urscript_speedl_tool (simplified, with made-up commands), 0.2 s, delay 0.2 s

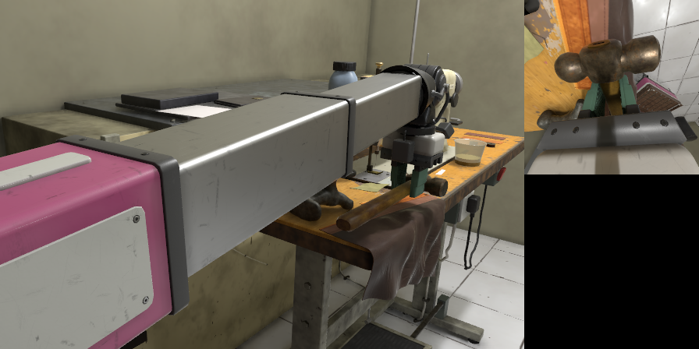R 273 271 824, 0 100 0, 75 0 -66, 25. Camera 319, 1 29 96, 100 -2 0

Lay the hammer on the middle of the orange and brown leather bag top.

speedl(in_tool([0.002, -0.010, 0.065, 0.00, 0.00, 0.00]), a=5)
rq_move(254)
